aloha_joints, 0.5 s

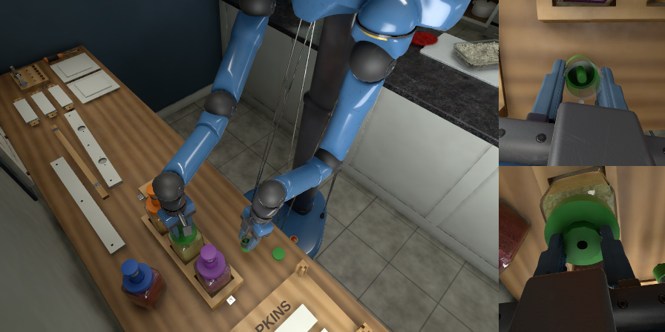R joints -26 54 42 0 -96 118, 650 65 1045, 0 0 -100, -100 3 0, 39. L joints 2 4 113 5 -98 -12, 518 216 1002, 33 -7 -94, -19 -98 0, 36. Torso joints 794. Base. Camera 808 523 1913, -43 -45 -78, -73 68 1
[0.041, 0.075, 1.975, 0.080, -1.710, -0.209, 0.38, -0.457, 0.941, 0.729, 0.001, -1.667, 2.059, 0.42, 0.794, 0.000, 0.000, 0.000]

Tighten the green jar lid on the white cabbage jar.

[0.040, 0.074, 1.976, 0.079, -1.711, -0.209, 0.24, -0.456, 0.939, 0.730, 0.001, -1.667, 2.426, 0.27, 0.794, 0.000, 0.000, 0.000]
